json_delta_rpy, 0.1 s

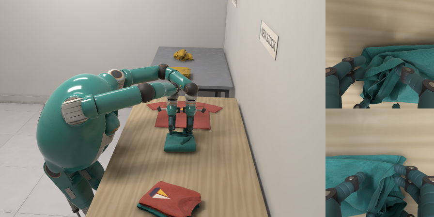R 409 217 55, 1 -11 -99, -15 98 -11, 50, tips 0 -34 145, 12 33 146, -12 33 146. L 509 241 55, 1 -9 -100, 16 -98 9, 50, tips 0 34 145, 12 -33 146, -12 -33 146. Base. Camera 791 -1546 945, -22 89 -39, 97 24 1

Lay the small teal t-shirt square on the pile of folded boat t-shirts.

{"right": {"position": {"x": 0.3, "y": 0.6, "z": 0.3}, "rotation": {"roll": 2.1, "pitch": -0.1, "yaw": -0.2}}, "left": {"position": {"x": 0.0, "y": 0.3, "z": 0.3}, "rotation": {"roll": 1.7, "pitch": 0.6, "yaw": 0.1}, "grip": 0.40}}
